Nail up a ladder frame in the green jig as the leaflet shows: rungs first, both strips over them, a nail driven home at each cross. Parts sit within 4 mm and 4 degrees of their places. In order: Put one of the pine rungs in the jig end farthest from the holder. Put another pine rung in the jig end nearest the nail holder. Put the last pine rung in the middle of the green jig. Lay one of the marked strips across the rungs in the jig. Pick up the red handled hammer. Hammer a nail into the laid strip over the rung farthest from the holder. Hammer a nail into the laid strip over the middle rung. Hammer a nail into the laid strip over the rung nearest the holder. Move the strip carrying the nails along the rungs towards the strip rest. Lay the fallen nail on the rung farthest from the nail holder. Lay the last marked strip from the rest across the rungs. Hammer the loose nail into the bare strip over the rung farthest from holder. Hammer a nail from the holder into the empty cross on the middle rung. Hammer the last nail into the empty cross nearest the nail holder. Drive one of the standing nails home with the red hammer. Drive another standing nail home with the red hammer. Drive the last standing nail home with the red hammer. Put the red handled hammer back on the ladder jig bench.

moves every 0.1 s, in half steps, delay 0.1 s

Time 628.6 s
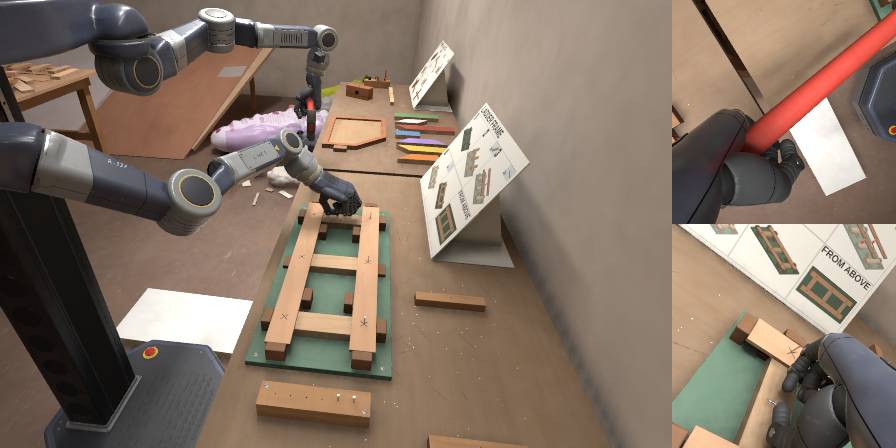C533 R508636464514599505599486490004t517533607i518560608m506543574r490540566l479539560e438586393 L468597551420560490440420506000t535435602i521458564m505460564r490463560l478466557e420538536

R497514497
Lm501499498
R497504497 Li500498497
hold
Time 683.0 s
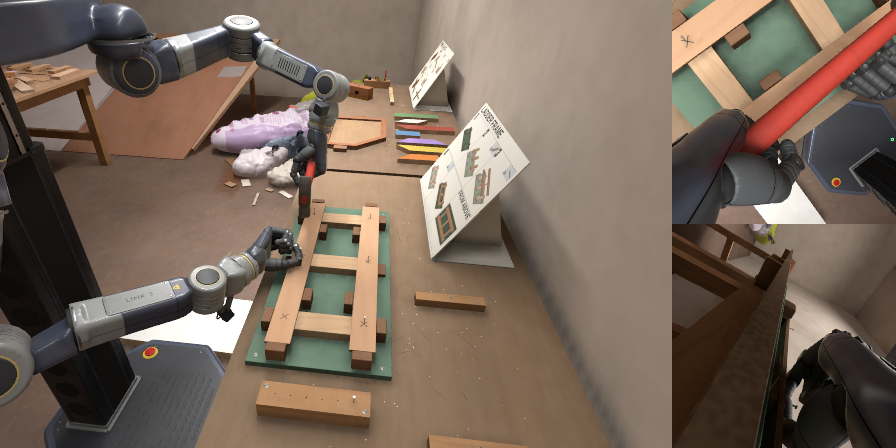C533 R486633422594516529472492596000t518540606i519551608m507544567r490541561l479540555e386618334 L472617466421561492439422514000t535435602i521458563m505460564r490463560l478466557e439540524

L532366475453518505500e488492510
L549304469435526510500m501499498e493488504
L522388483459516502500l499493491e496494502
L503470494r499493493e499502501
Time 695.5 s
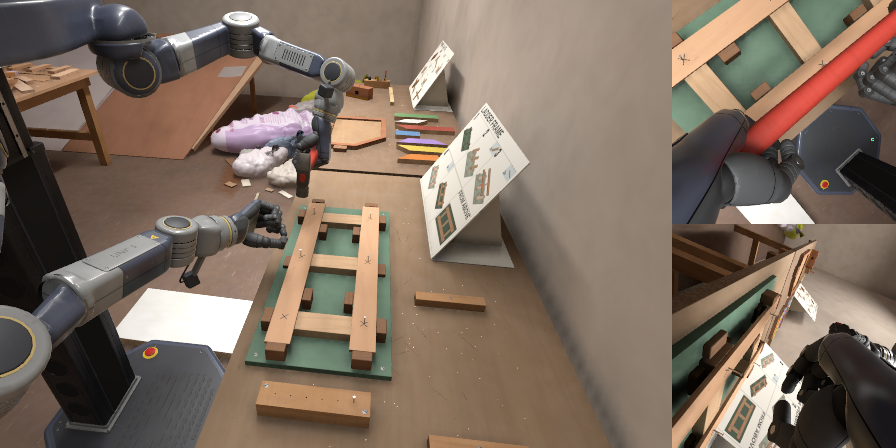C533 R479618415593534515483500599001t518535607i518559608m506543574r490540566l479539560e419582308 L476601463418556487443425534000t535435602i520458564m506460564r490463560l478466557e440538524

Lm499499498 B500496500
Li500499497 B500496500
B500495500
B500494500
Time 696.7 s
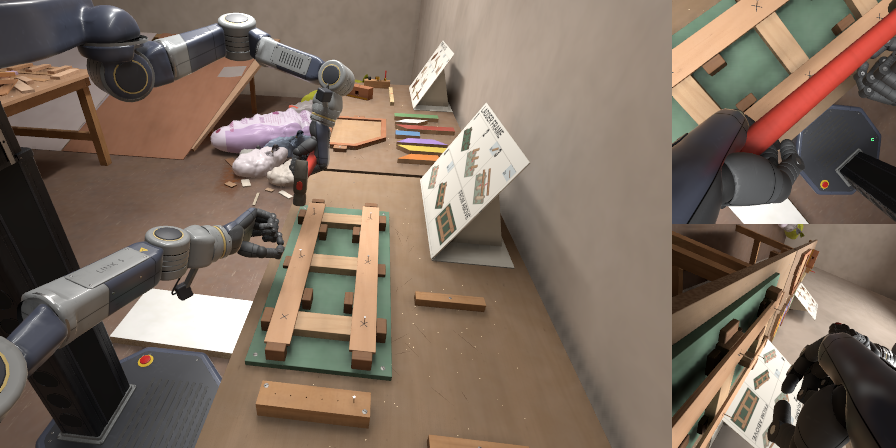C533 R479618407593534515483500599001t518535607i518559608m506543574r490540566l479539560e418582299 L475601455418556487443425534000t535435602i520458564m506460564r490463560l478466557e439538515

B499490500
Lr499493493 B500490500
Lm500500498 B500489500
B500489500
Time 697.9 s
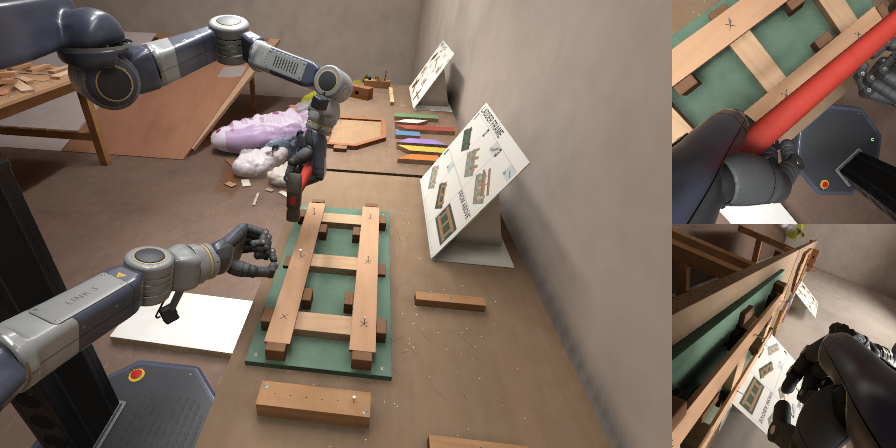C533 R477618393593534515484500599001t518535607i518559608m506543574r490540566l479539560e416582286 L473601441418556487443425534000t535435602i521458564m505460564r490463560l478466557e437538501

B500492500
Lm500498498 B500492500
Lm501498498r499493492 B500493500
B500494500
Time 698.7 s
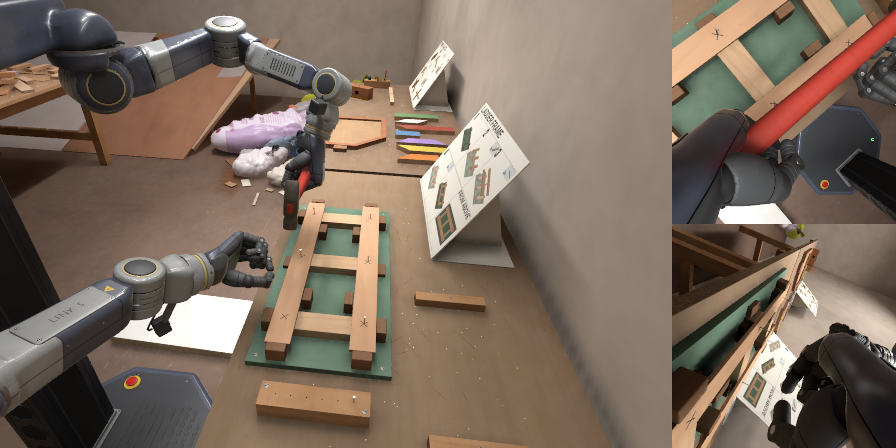C533 R476618387593534515484500599001t518535607i518559608m506543574r490540566l479539560e416583280 L473601435418556487443425534000t535435602i520458564m506460564r490463560l478466557e437538495

hold
B500498500
hold
B500495500
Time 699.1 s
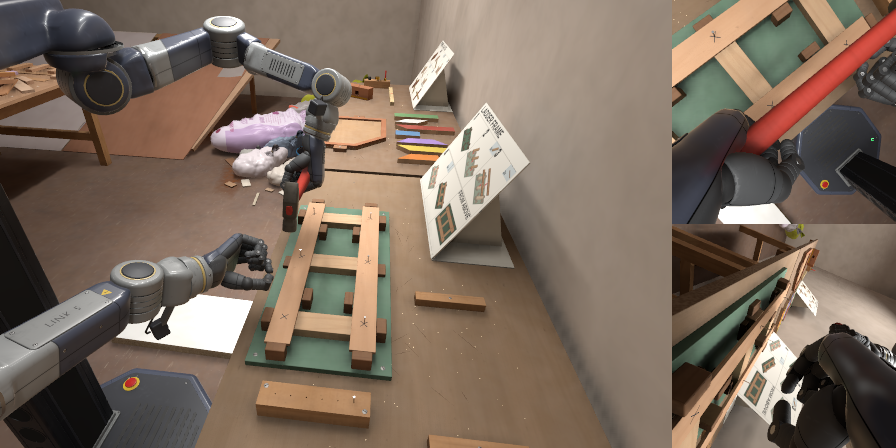C533 R476618386593534515484500599001t518535607i518559608m506543574r490540566l479539560e416583278 L473601434418556487443425534000t535435602i520458564m506460564r490463560l478466557e437538494

B499484500
Li500499496 B499470500
Lm499499498 B500463500
B500469499
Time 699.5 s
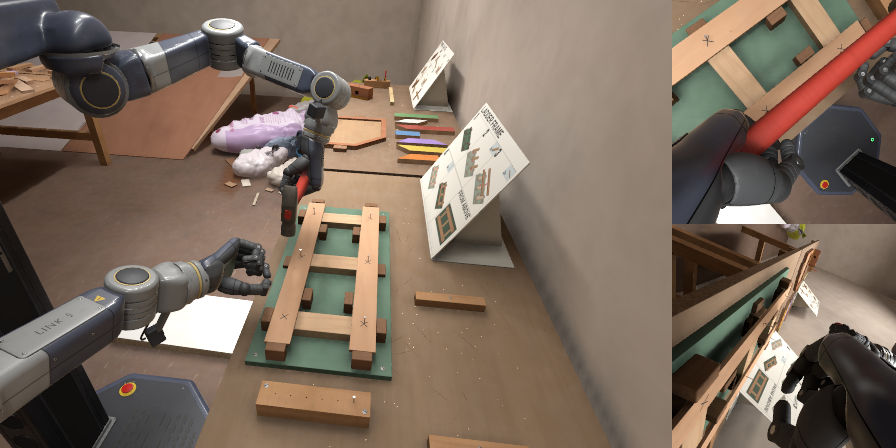C533 R476618380593534515484501599001t518535607i518559608m506543574r490540566l479539560e414583271 L472602429418556486443425534000t535435602i520458564m506460564r490463560l478466557e436538487

B500483499
hold
hold
hold
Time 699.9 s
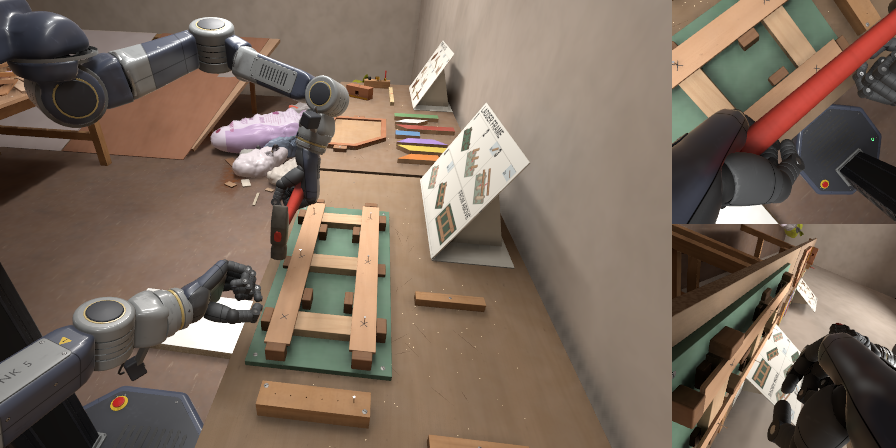C533 R474618368593534516484500599001t518535607i518559608m506543574r490540566l479539560e414583263 L471601416418556488443425533000t535435602i521458564m505460564r490463560l478466557e435538478

Li501498497m501498498
hold
hold
Li500499496
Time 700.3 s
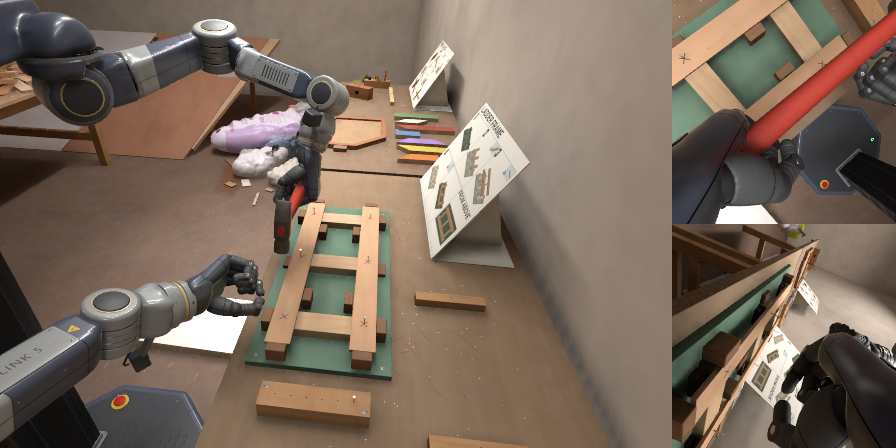C533 R475618370593534515484500599001t518535607i518559608m506543574r490540566l479539560e414583263 L471601418418556487443425534000t535435602i521458564m506460564r490463560l478466557e435538479

Lm500499498
hold
L497498500500500500500
L497498497
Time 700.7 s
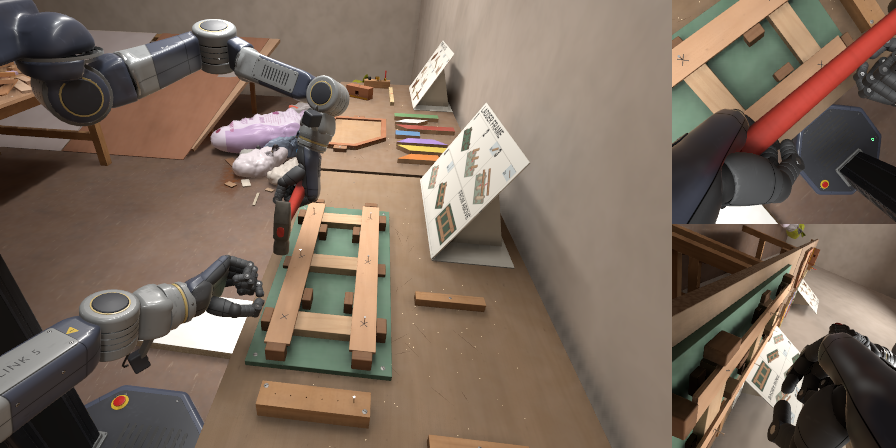C533 R475618370593534515484500599001t518535607i518559608m506543574r490540566l479539560e414583263 L471601418418556487443425534000t535435602i521458564m506460564r490463560l478466557e435538479

Li499499496
hold
hold
R517500483500504503500
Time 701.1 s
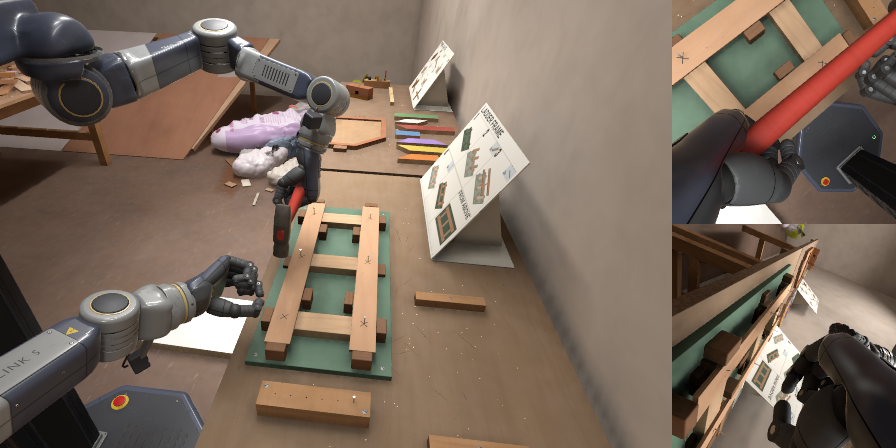C533 R475618370593534515484500599001t518535607i518559608m506543574r490540566l479539560e414583263 L471601418418556488444424532000t535435602i520458564m506460564r490463560l478466557e436538478

R536502462500508506500 Lm499499498
R551502446500512506500
R562504438500516506500
R569504433500516508500
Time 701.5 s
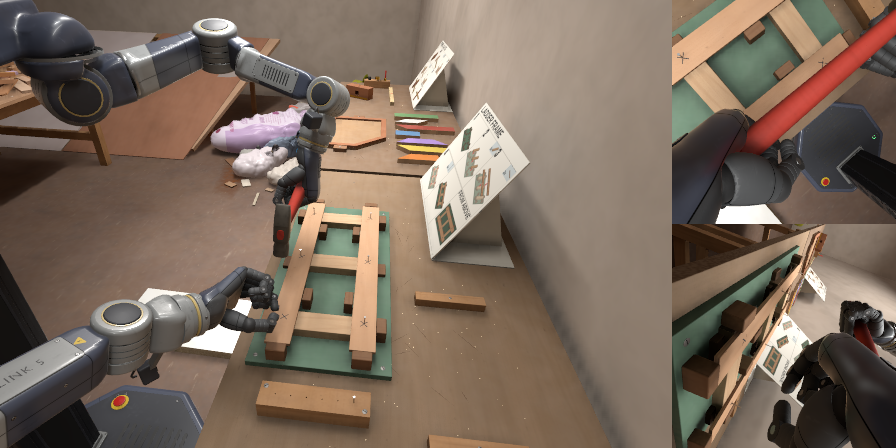C533 R484619361592538509491500600001t518535607i518559608m506543574r490540566l479539560e413579261 L471601418418556488444424532000t535435602i520458564m505460564r490463560l478466557e436538478

R568504432500516508500
R568504432500516508500 Li500499496m500499498
R568508435500516508500 L496496499
R561518445499512507500 L484488499491502497500m501499498
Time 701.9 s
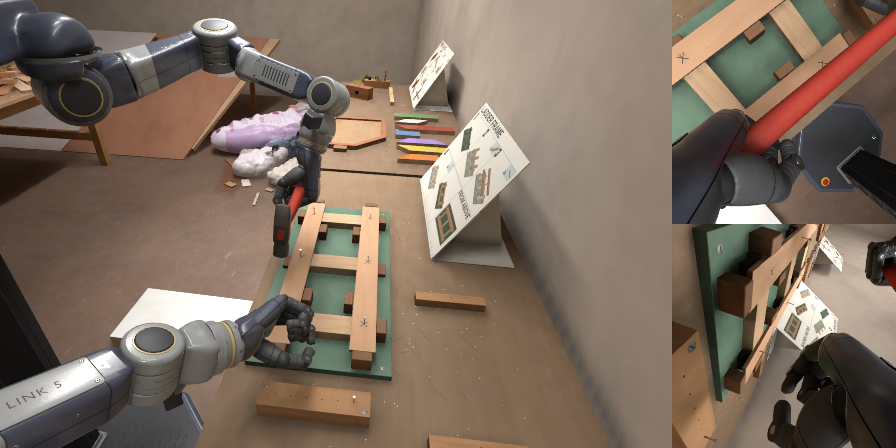C533 R499620345590544497503499600001t518535607i518559608m506543574r490540566l479539560e414573258 L471601418418556488444424532000t535435602i520458564m505460564r490463560l478466557e436538478

R550532456499510504500 L475482501486502497500
R533542474 L480484500
R517546488500502500500
R510544496 Lm500498498
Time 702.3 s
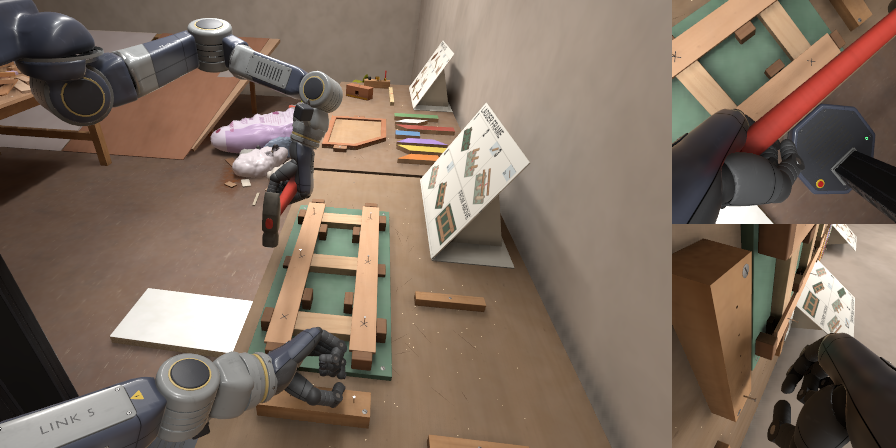C533 R509628337588546492509500600001t518535607i518559608m506543574r490540566l479539560e415574260 L467599418418555486444426536000t535435602i520458564m506460564r490463560l478466557e432538481

R506536497 L499498499r500493492
R500518500 Li501499496
R497504500
hold
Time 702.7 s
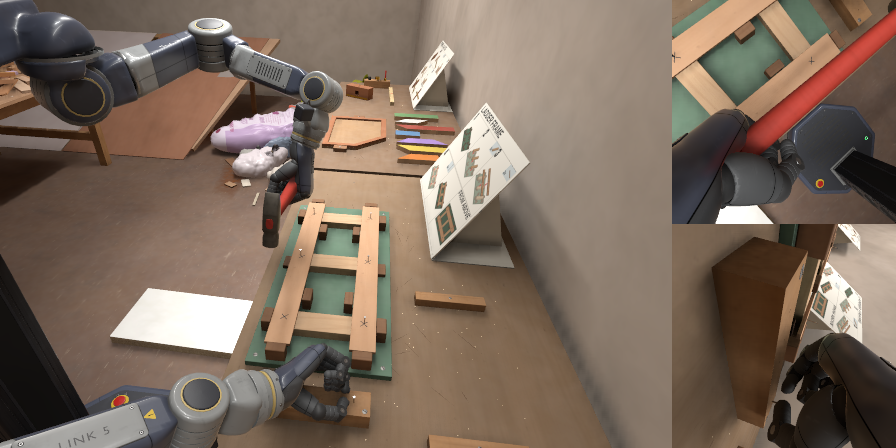C533 R511635337588547492509500600001t518535607i518559608m506543574r490540566l479539560e413582262 L468599418418555486444426536000t535435602i521458564m506460564r491463560l478466557e432538481

R499498499 Lr499493492
Li500499496
R504500498
R511502500 Li499499497
R511502500500502503500
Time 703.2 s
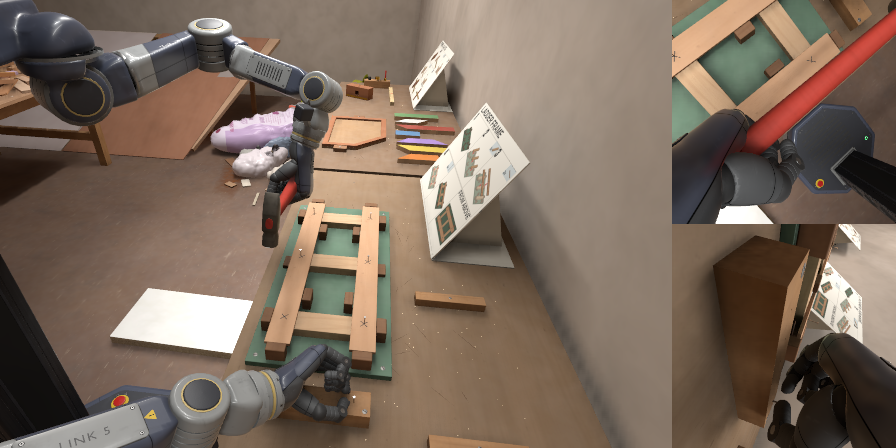C533 R511635336588546492510500600001t518535607i518559608m506543574r490540566l479539560e413582263 L467599418418555486444425536000t535435602i521458564m506460564r490463560l478466557e432538481

R507502498 Lm499499498
R501500499500500500500
Li500499496
R499498499 Ll500493491
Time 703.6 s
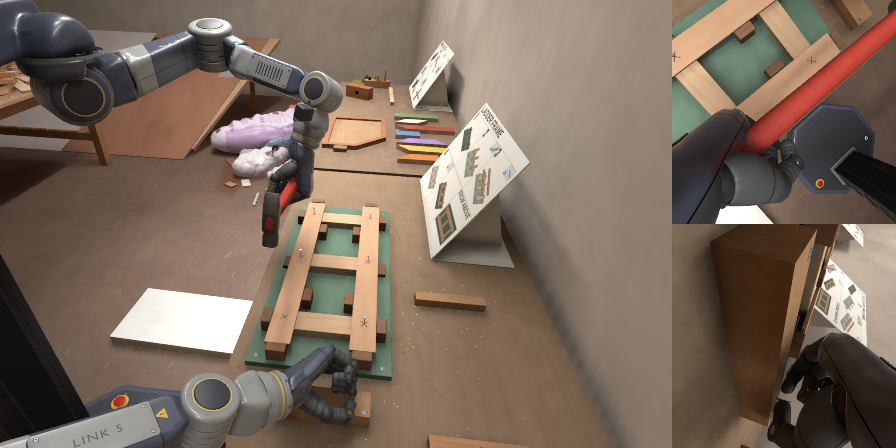C533 R513636337588548491510500599001t518535607i518559608m506543574r490540566l479539560e415582264 L468599418418555486444425536000t535435602i520458564m505460564r490463560l478466557e432538481

hold
Lm500499498
hold
Lm501499498
hold
R497500500
R497500500500498497500
hold
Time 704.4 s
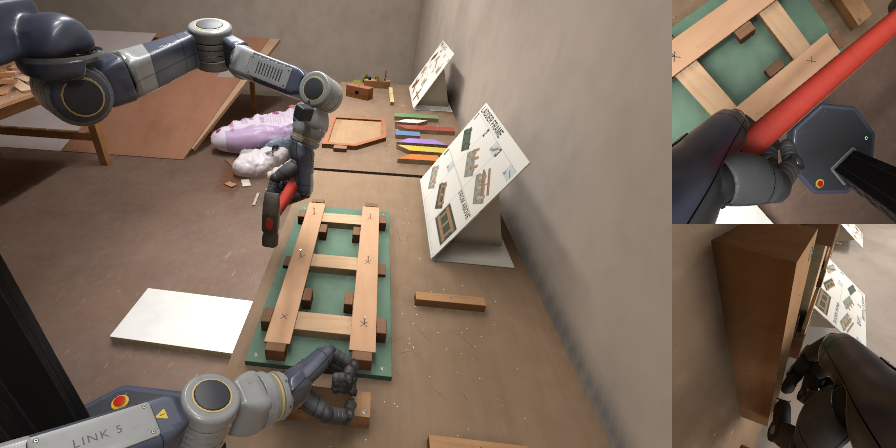C533 R513636336588547491510500599001t518535607i518559608m506543574r490540566l479539560e415582264 L467599418418555486444425536000t535435602i521458564m506460564r490463560l478466557e432538481

R497498497500500500500
hold
hold
Rt500501500i500499500
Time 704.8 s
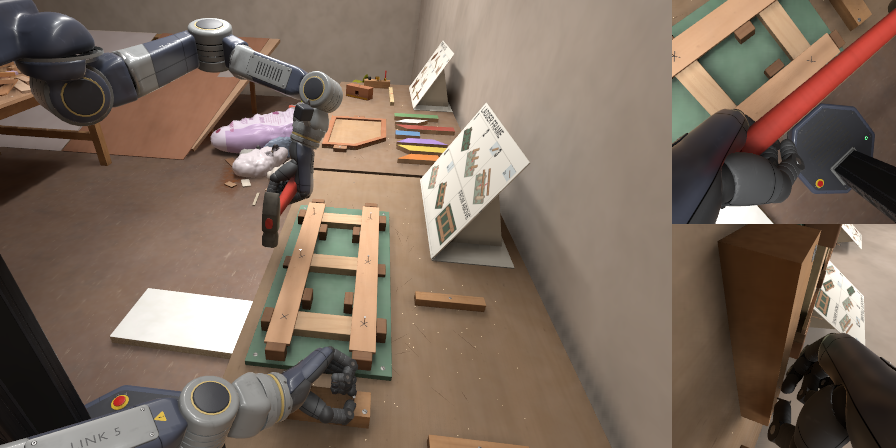C533 R513636336588547492509500600000t517535606i518559608m506543574r490540566l479539560e415583264 L468599418418555486444425536000t535435602i521458564m506460564r490463560l478466557e432538481

Rt500504500i500495500 Ll499493491
Lm499498498
Ri501495500
Rt500503500i501496500
Rt500503500
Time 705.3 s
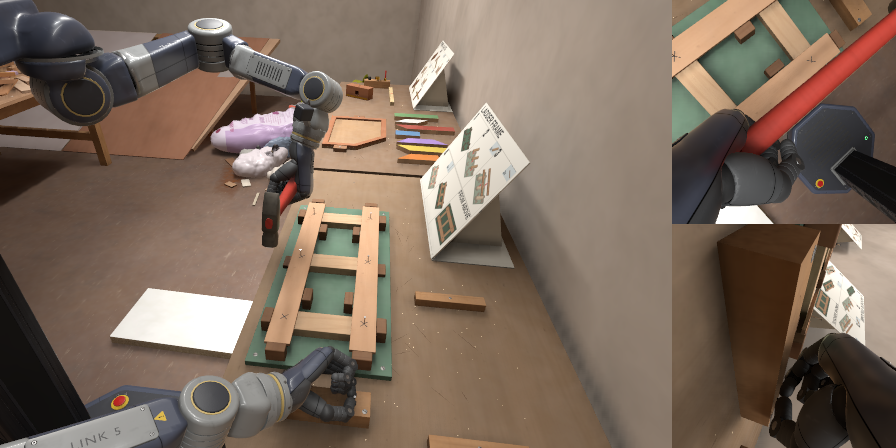C533 R513636336588547492509500600000t517539607i519554608m506543574r490540566l479539560e415583264 L467599418418555486444426536000t535435602i521458564m505460564r490463560l478466557e432538481

Rt500500499i500499499
Rt500502498i500497498m500500499r500500499l500500499 Lm500499498
Rt501504497i501495497m500500497r500500497l500500497
Rt501506497i501493497l501500497 Lm501499498l500493490
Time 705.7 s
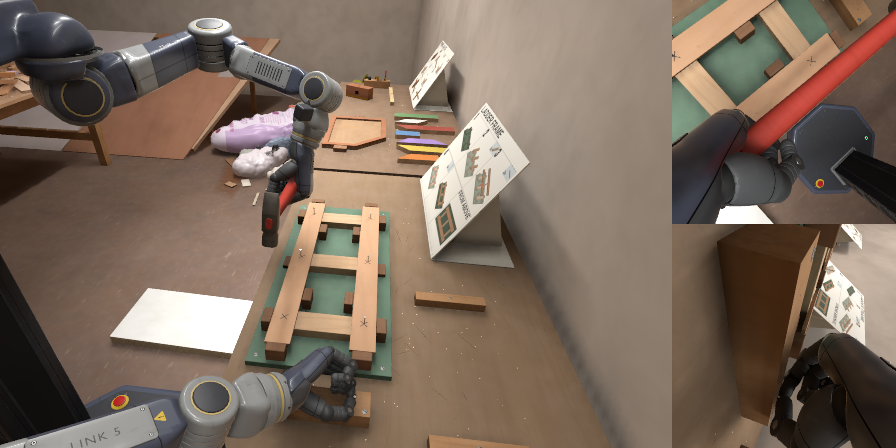C533 R513636336588547492509500600000t517540606i519552608m506543573r490540565l479539559e415583263 L467599418418555486444425536000t535435602i521458564m505460564r490463560l478466557e432538481

Ri501495497m500500497r500500497
Rt501505497m500500497r500500497l501501497
R500496500t500503498i500498498m500500497
R500492500i500497498m500500497r500500497
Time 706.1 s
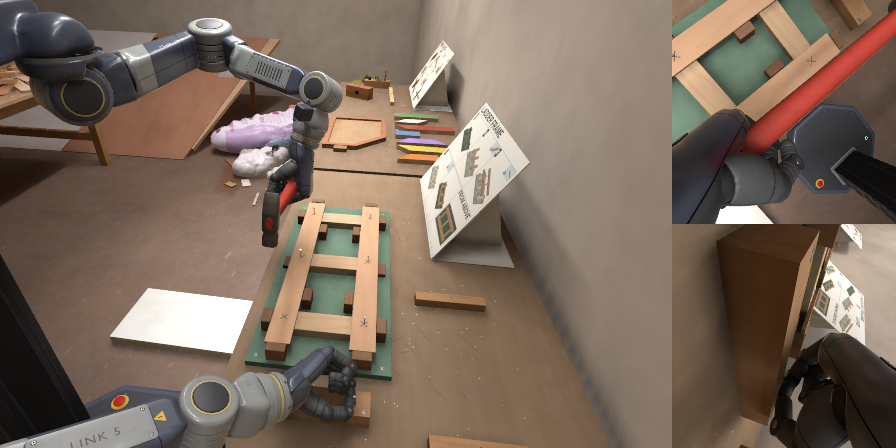C533 R513636336588547492509500600000t518540606i520552608m506543569r490540561l479540555e415583263 L467599418418555486444426536000t535435602i521458564m506460564r490463560l478466557e432538481

R499488501t500502499r500501498l500501499
R497486500m500501499
R497486500r500502499
R499488499r500501500 Li501499496
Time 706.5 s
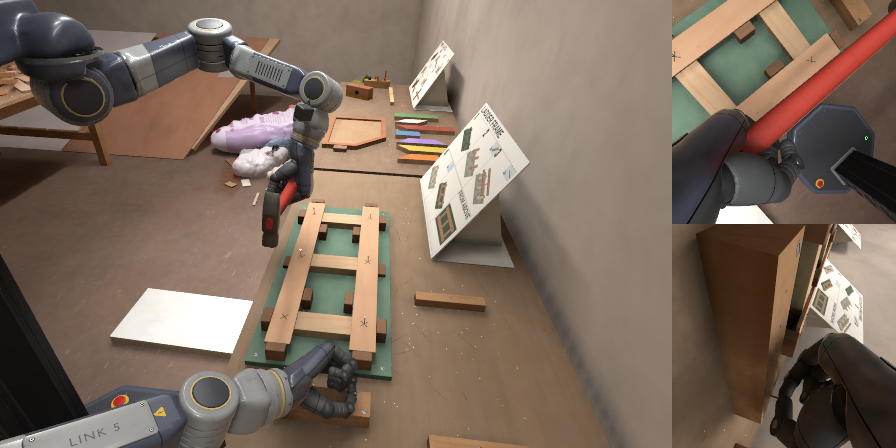C533 R513634336588547492509500600000t518540606i519552608m506544567r490541559l479541554e415581263 L467599418418555486444425536000t535435602i521458564m506460564r490463560l478466557e432538481

R499492499 Lm499499498
hold
Li500499496
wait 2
R497474500
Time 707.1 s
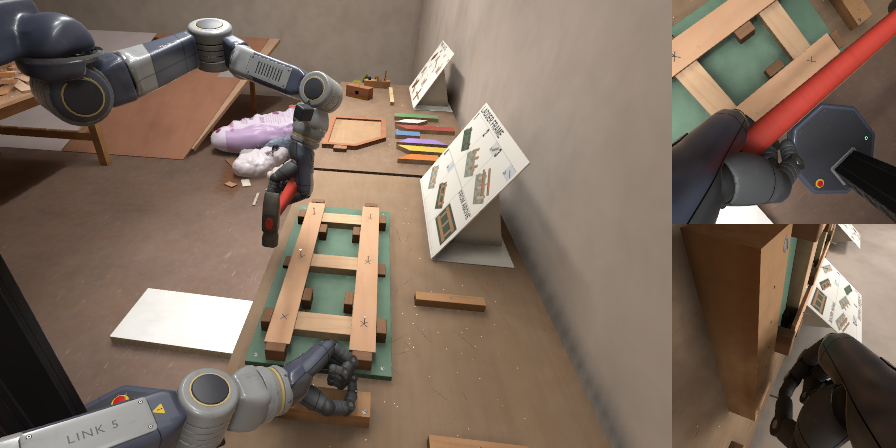C533 R513632336588547492509500600000t518540606i519552608m506544567r490542559l479541554e416579262 L467599418418555486444425536000t535435602i521458564m505460564r490463560l478466557e432538481

R494450503 Li499499496
R482444516500498497500 Lm501498499
R467452529500494494500
R452472545500490492500
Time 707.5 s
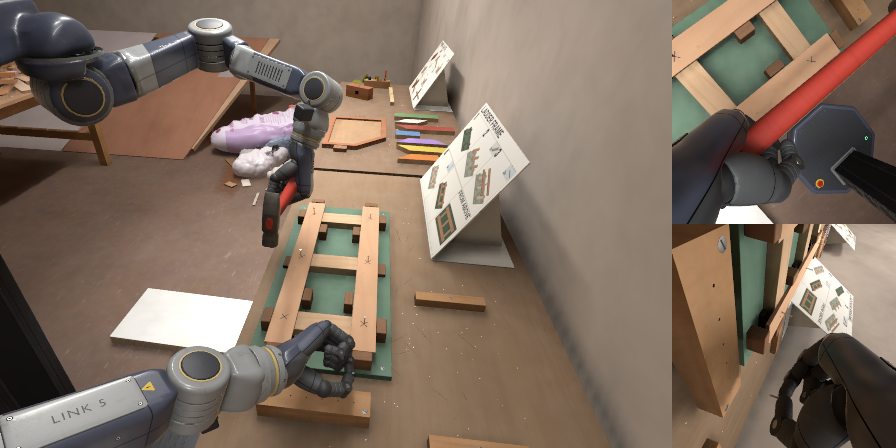C533 R511623339589546493508500600000t518540606i519552608m506544567r490542559l479541554e418571260 L468599418418555486444425536000t535435602i520458564m506460564r490463560l478466557e432538481

R439490558501486490500 Lm500499498
R434498564501484490500
R434500564500484489500e488538510 Lr499493492
R432500565500486489500 Li500499496
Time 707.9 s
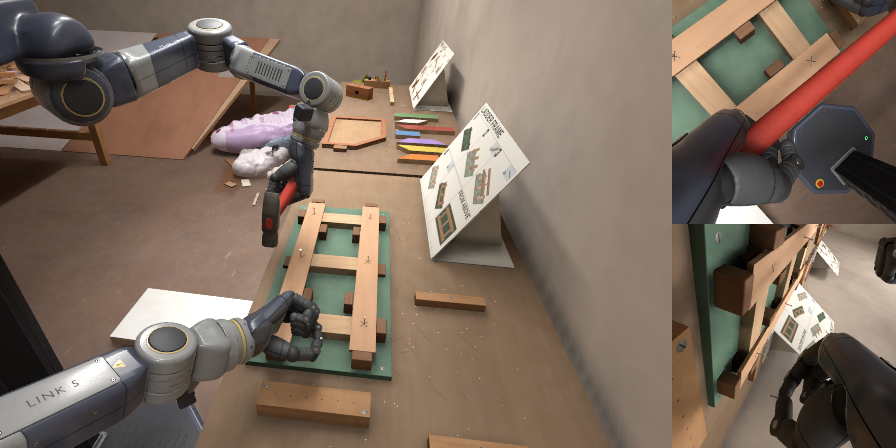C533 R498620352592539503497500600000t518540606i519552608m506544567r490542559l479541554e415576260 L467599418418555486444425536000t535435602i520458564m506460564r490463560l478466557e432538481

R434498564501486490500
R434498564501484490500
R436502561503484489500
R450514555504488487500
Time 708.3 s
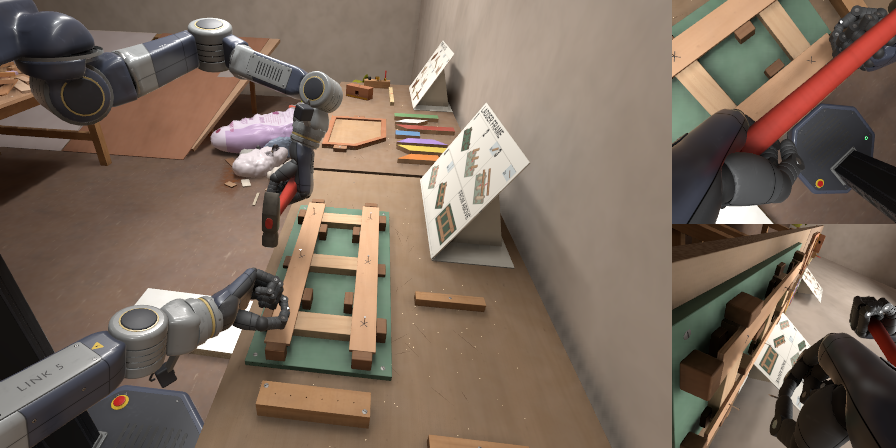C533 R484620367594532513486500599000t518540606i519552608m506544567r490542559l479541554e412585263 L467599418418555486444426536000t535435602i520458564m506460564r490463560l478466557e432538481

R470524546508492486500
R492532528510496487500
R507534515508498488500 Lm499499498
R512532508507500490500
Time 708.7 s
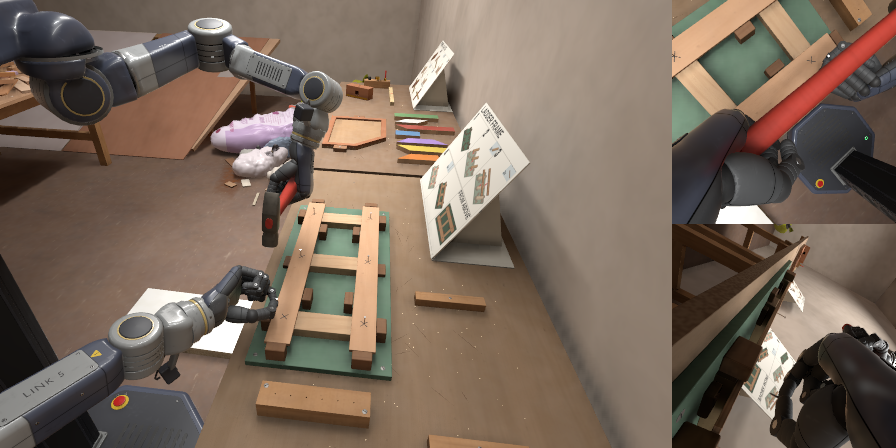C533 R480626376596521519481496598000t518540606i519551608m506544567r490542559l479541554e399604273 L467599418418555486444426536000t535435602i520458564m506460564r490463560l478466557e432538481

R511528505507502493500
R506516503
R500504500501500499500 Lm500499498
hold
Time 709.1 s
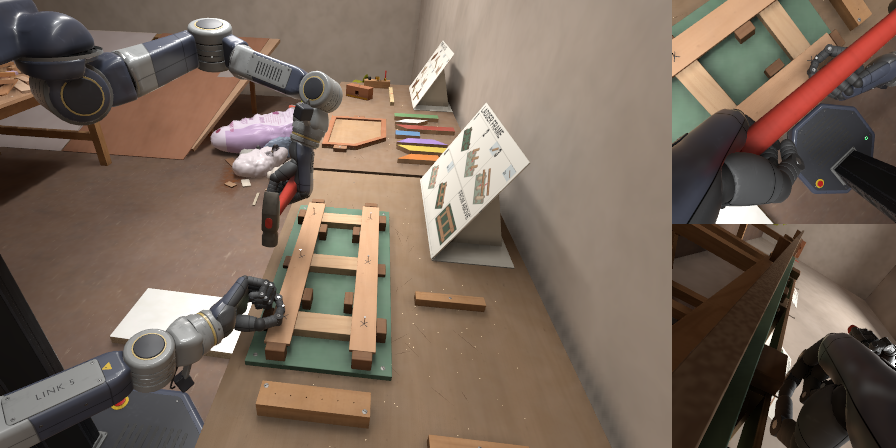C533 R482630378597516519481494598000t518540606i519551608m506544567r490542559l479541554e383617288 L467599419418555486444426536000t535435602i520458564m505460564r490463560l478466557e433538481

Li501499496
Lm501499498
hold
Li500499496
hold
Rm500500501l500500501
